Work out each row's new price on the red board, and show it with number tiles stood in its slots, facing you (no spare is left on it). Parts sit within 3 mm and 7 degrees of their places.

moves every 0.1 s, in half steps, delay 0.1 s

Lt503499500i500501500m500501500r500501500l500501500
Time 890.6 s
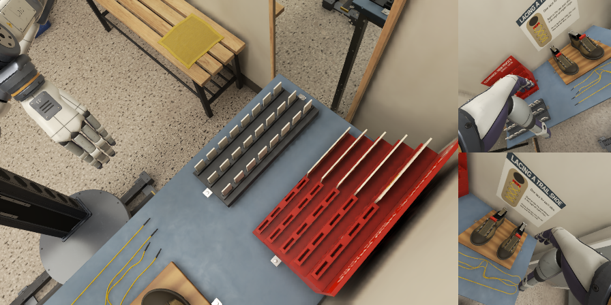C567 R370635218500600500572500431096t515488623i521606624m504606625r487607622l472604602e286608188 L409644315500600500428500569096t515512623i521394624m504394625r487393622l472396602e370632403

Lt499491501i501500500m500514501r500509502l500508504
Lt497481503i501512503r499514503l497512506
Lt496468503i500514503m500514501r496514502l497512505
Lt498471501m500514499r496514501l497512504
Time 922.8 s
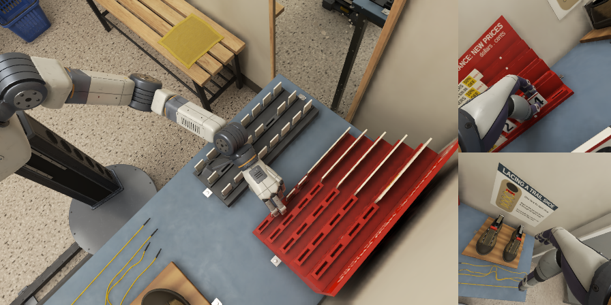C567 R382620233500600500556500417096t515488623i521606624m504606625r487607622l472604602e294594221 L500733301528589465447545572017t516457622i521425625m504425626r491467567l480467562e409708383

L501458514
L506458542
L513462569
L520468591e496476544
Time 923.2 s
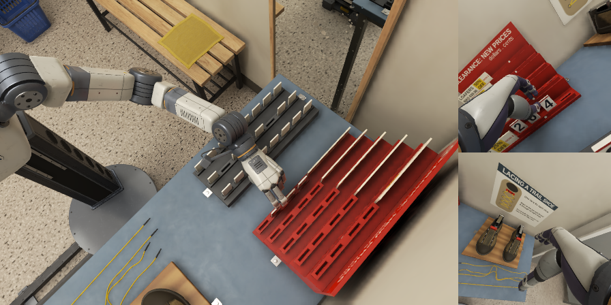C567 R382620233500600500556500417096t515488623i521606624m504606625r487607622l472604602e294594221 L501725307528589465447545572017t516457622i521425625m504425626r491467567l480467562e410706387

L525474599500500502500
L529480605
L531484605502500502500
L533488605
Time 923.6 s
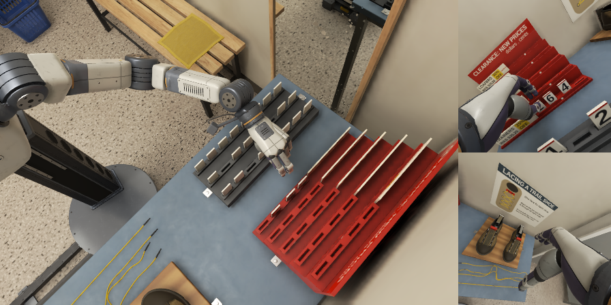C567 R382620233500600500556500417096t515488623i521606624m504606625r487607622l472604602e294594221 L507719331527590465446544572017t516457622i521425625m504425626r491467567l480467562e409700398

L533490605500500502500
L531496607
L531500603502500502500
L531508601
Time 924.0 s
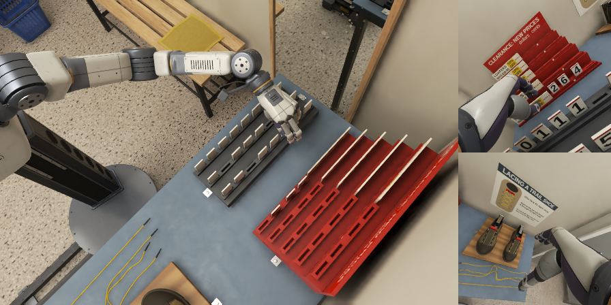C567 R382620233500600500556500417096t515488623i521606624m504606625r487607622l472604602e294594221 L514718353526590465446543572017t516457622i521425625m504425626r491467567l480467562e411695401

L530514595502500502500
L523524573
L516532545
L507542524
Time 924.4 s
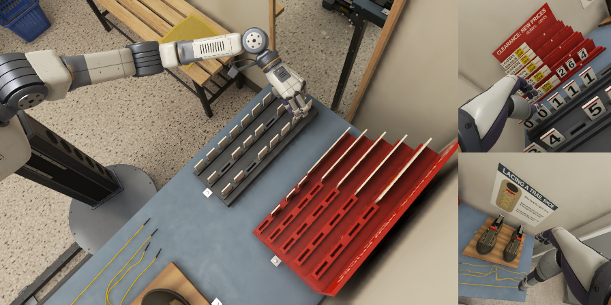C567 R382620233500600500556500417096t515488623i521606624m504606625r487607622l472604602e294594221 L518722368525590466446543572017t516457622i521425625m504425626r491467567l480467562e414692401

L502540506
L500534500
L500522498
hold
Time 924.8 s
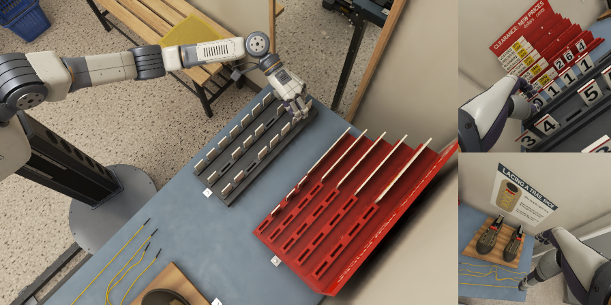C567 R382620233500600500556500417096t515488623i521606624m504606625r487607622l472604602e294594221 L519730370525591466446542573017t516457622i521425625m504425626r491467567l480467562e416694398

hold
hold
Lt502489495i501502501m500503501
hold
Lt502489495i502503501
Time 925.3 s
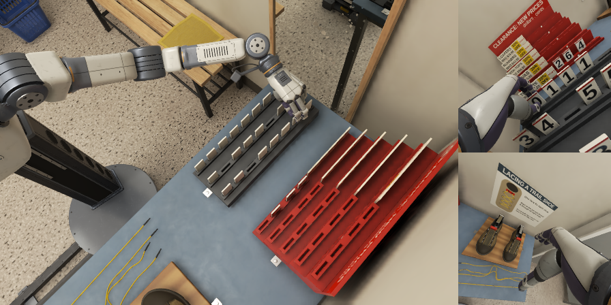C567 R382620233500600500556500417096t515488623i521606624m504606625r487607622l472604602e294594221 L519730369526591466446542573011t517452620i521426626m504426626r491467567l480467562e416694398

Lt502491496m500503501
Li500502500
Li500502501m500503501
Lt501496497i499502500
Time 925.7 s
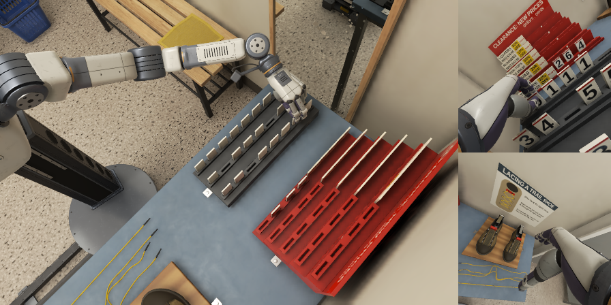C567 R382620233500600500556500417096t515488623i521606624m504606625r487607622l472604602e294594221 L519730369526591466446542573000t519442616i523427626m504429627r491467567l480467562e416694398

Lt502494496m500503501
Lt502494496
Lm500503500
Lt501496498m499504499
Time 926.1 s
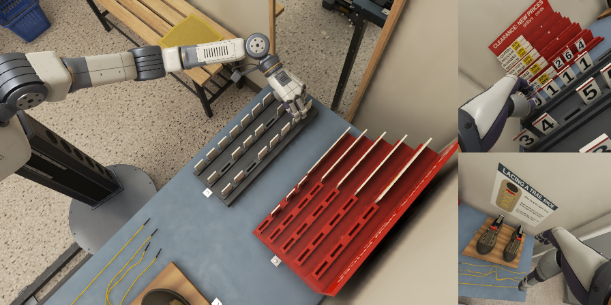C567 R382620233500600500556500417096t515488623i521606624m504606625r487607622l472604602e294594221 L519730369526591466446542573000t520440615i522427627m504431629r491467567l480467562e416694398

Lt500497499i500503500m499504499
L500498500
L500488500
L500470500
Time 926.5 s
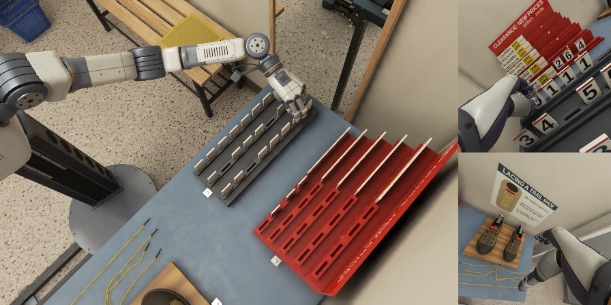C567 R382620233500600500556500417096t515488623i521606624m504606625r487607622l472604602e294594221 L519730369525591466446542573000t520440615i522427627m502432628r491467567l480467562e416694398

L498442494
L493422484
L482418463
L473430437e483494523
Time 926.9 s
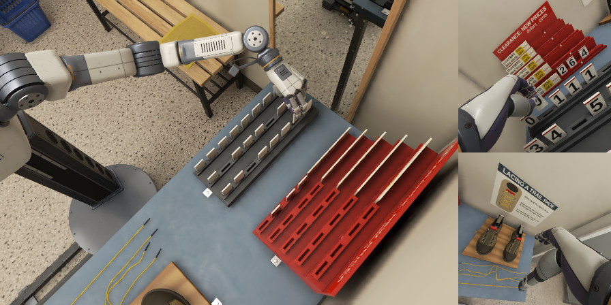C567 R382620233500600500556500417096t515488623i521606624m504606625r487607622l472604602e294594221 L518719368526591466446542573000t520440615i522427627m502432628r491467567l480467562e415692401

L466452415
L464474404
L461492398
L461504398
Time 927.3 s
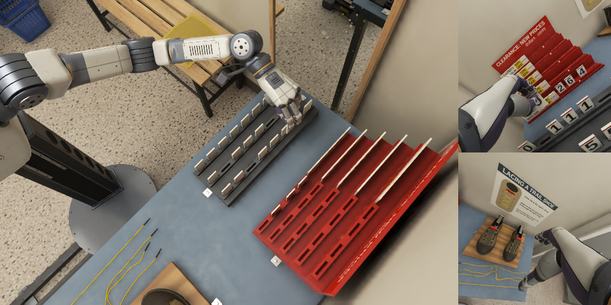C567 R382620233500600500556500417096t515488623i521606624m504606625r487607622l472604602e294594221 L511708349526591467446542573000t520440615i522427627m502432628r491467567l480467562e411693404

L461514398
L461522398
L461528400
L463532402
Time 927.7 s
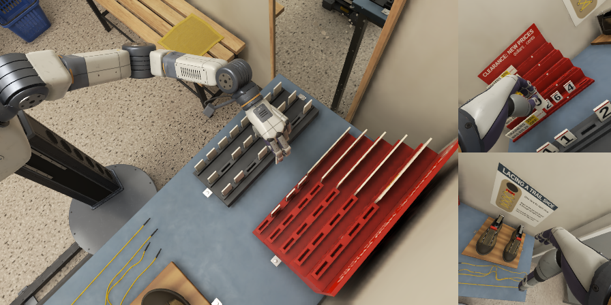C567 R382620233500600500556500417096t515488623i521606624m504606625r487607622l472604602e294594221 L502711327525591467446542573000t520440615i522427627m502432628r491467567l480467562e410697401

L463536402
L466540403
L470544407
L472548411
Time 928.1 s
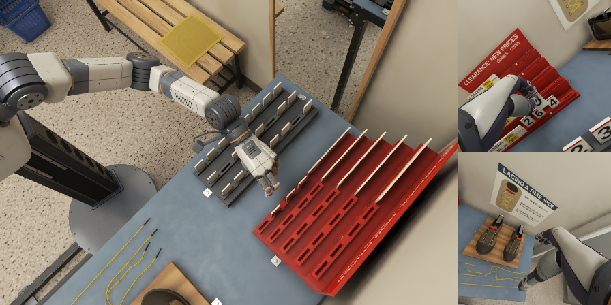C567 R382620233500600500556500417096t515488623i521606624m504606625r487607622l472604602e294594221 L495719307525591467446542573000t520440615i522427627m502432628r491467567l480467562e410703392

L481544429
L488538449
L495528470
L499518486
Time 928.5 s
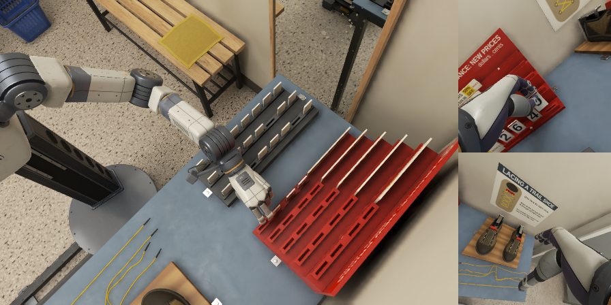C567 R382620233500600500556500417096t515488623i521606624m504606625r487607622l472604602e294594221 L491728293525591466446542573000t520440615i522427627m502432628r491467567l480467562e410708384

L500510496
hold
L500500500
hold
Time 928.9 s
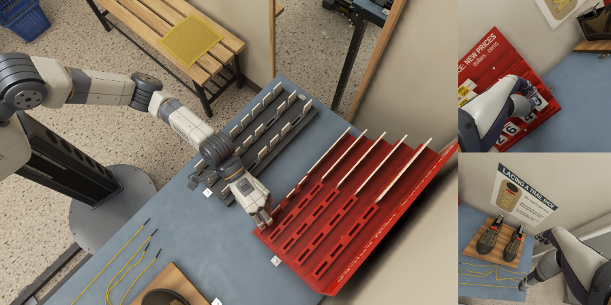C567 R382620233500600500556500417096t515488623i521606624m504606625r487607622l472604602e294594221 L491730292526591466446542573000t520440615i522427627m502432628r491467567l480467562e409708383

hold
hold
L500502502500504502500
L502508502500510502500
L502510504500512502500
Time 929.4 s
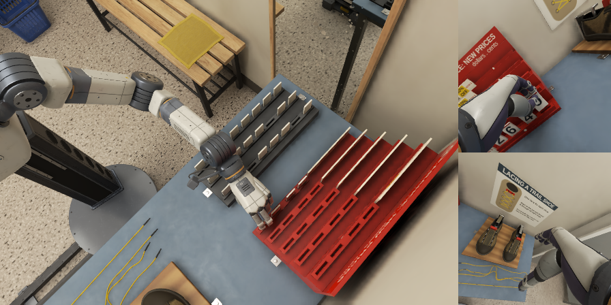C567 R382620233500600500556500417096t515488623i521606624m504606625r487607622l472604602e294594221 L491730292524591466448542574000t520440615i522427627m502432628r491467567l480467562e411707384

L502510502
L500510500
L500510498
L500510500
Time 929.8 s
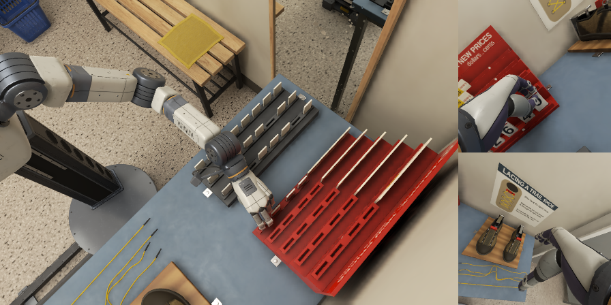C567 R382620233500600500556500417096t515488623i521606624m504606625r487607622l472604602e294594221 L492733292522591465450541576000t520440615i522427627m502432628r491467567l480467562e412706385

L500512500
L500512500
L500508500
L500504500
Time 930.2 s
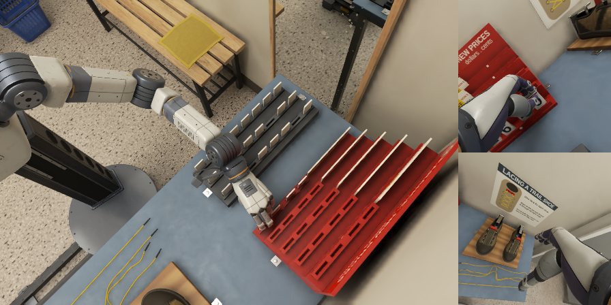C567 R382620233500600500556500417096t515488623i521606624m504606625r487607622l472604602e294594221 L492735292522591465450541576000t520440615i522427627m502432628r491467567l480467562e411706385

hold
hold
hold
Lt497511506i498498500m500497500
hold
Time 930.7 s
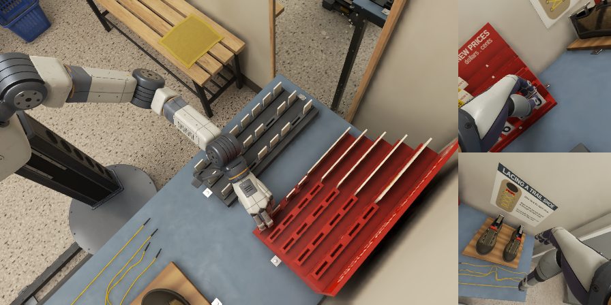C567 R382620233500600500556500417096t515488623i521606624m504606625r487607622l472604602e294594221 L492735292522591465450541576000t520440615i522427627m502432628r491467567l480467562e411706385

Lt497511506
Lt497512505i500498500m500497500
Lt498509503i500498500m501497500
Lt499505501m501497499
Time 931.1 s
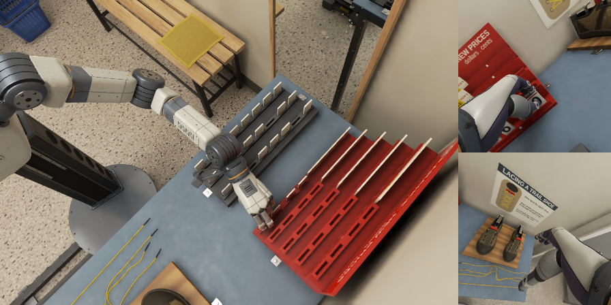C567 R382620233500600500556500417096t515488623i521606624m504606625r487607622l472604602e294594221 L492735292522591465450541576013t516454623i520424627m502429628r491467567l480467562e411706385

Li501498500m501497500
Lm501497499
Li501498500
Lm500497499
Lm500498499
Lm500499499
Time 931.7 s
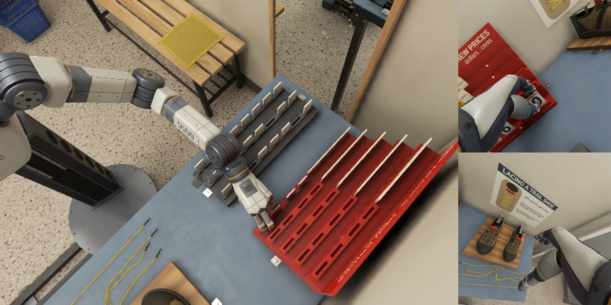C567 R382620233500600500556500417096t515488623i521606624m504606625r487607622l472604602e294594221 L492735292522591465450541576020t516457623i522421627m504423627r491467567l480467562e411706385

Lt500499500m500501499
L500488500
L500474500m500502499
L498462506m500501499
L499458516
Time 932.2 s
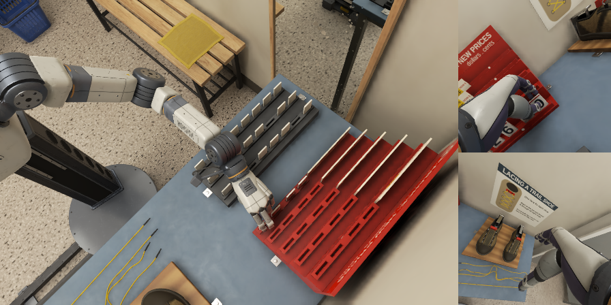C567 R382620233500600500556500417096t515488623i521606624m504606625r487607622l472604602e294594221 L492731292522591465450541576018t516456623i522421627m504425626r491467567l480467562e412706385

L502458542
L507460570
L510466592500498500500
L515470603500496500500
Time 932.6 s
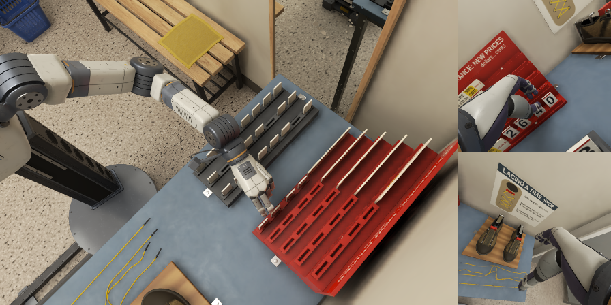C567 R382620233500600500556500417096t515488623i521606624m504606625r487607622l472604602e294594221 L493722306523591465449542575018t516456623i522421627m504425625r491467567l480467562e411700396

L519478607500496500500
L521484607500496500500
L521492607500496500500
L519498607500496500500
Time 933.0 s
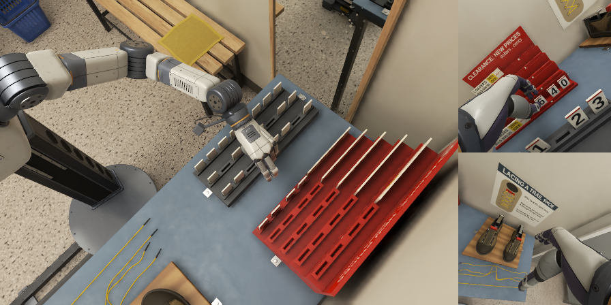C567 R382620233500600500556500417096t515488623i521606624m504606625r487607622l472604602e294594221 L497718329524591465447542574018t516456623i522421627m504425625r491467567l480467562e405696405

L521504605500496500500
L521512599500496500500
L516524577
L510534550
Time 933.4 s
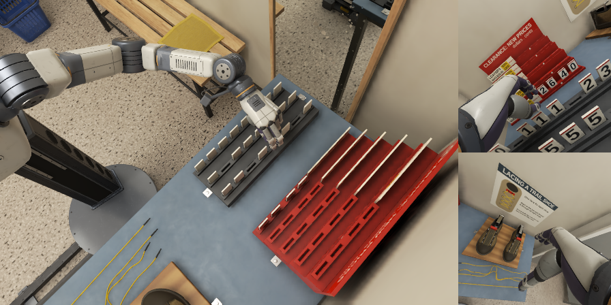C567 R382620233500600500556500417096t515488623i521606624m504606625r487607622l472604602e294594221 L500720347525591466446542572018t516456623i522421627m504425625r491467567l480467562e401695408

L505542522
L502544506
L500534500
L500522500
